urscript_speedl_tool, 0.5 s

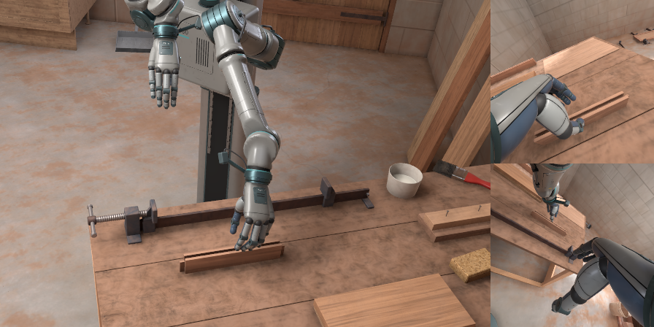R -128 803 1346, 0 100 0, 9 0 -100, 93, tips 15 -10 122, 21 103 119, 4 105 123, -13 105 119, -28 101 98. L 59 979 1008, -32 94 -11, -29 1 96, 40, tips 15 -21 122, 21 -76 123, 4 -76 123, -12 -75 120, -27 -76 107. Camera 1062, 5 60 80, 100 -8 0

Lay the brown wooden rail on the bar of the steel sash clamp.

speedl(in_tool([0.000, 0.000, 0.000, 0.00, 0.00, 0.00]), a=5) # right
rq_move(0) # right
set_thumb([0.000, 0.000, 0.000]) # right
set_index([0.000, 0.000, 0.000]) # right
set_middle([0.000, 0.000, 0.000]) # right
set_ring([0.000, 0.000, 0.000]) # right
set_little([0.000, 0.000, 0.000]) # right
speedl(in_tool([-0.026, 0.004, 0.097, 0.00, 0.00, 0.00]), a=5) # left
rq_move(186) # left
set_thumb([0.000, -0.005, 0.000]) # left
set_index([0.000, 0.007, -0.001]) # left
set_middle([0.000, 0.005, -0.001]) # left
set_ring([0.000, 0.000, 0.000]) # left
set_little([0.000, 0.000, 0.000]) # left
